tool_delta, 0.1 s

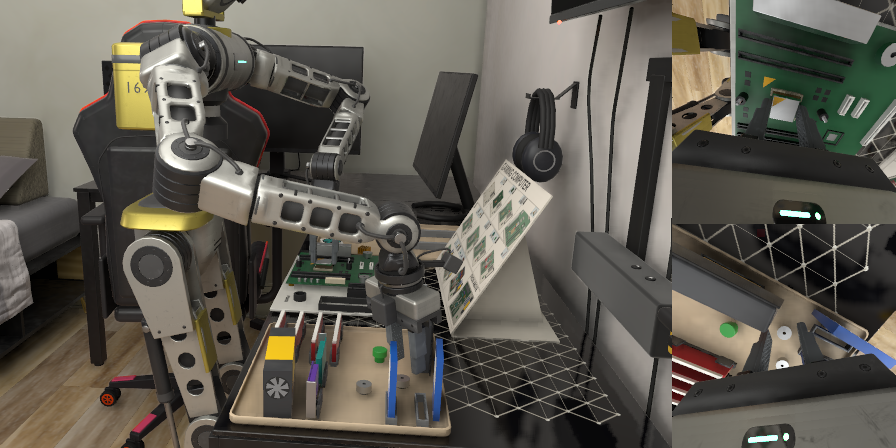R 115 418 843, 14 98 10, 57 0 -82, 36. L -17 424 1345, 0 100 0, 100 0 -9, 35. Base. Camera 1228, 1 25 97, 100 -2 0

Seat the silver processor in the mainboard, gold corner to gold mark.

R500500500 L500501507500501499466 B500500500
